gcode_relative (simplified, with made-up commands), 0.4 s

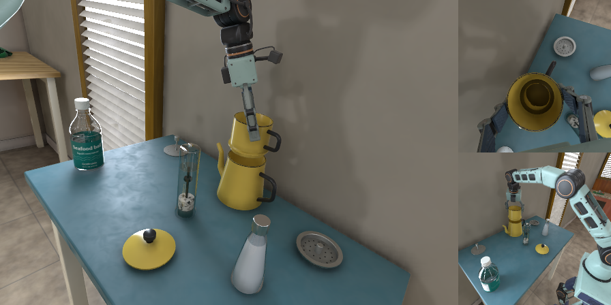R 691 -124 226, 17 -30 -94, -87 -49 -1, 102. Base. Camera 97 -380 468, 79 42 -45, 53 -84 14

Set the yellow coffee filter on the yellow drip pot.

G91 G1 X0.3 Y-2.0 Z-10.1 A0.0 B0.0 C0.0 S93.3
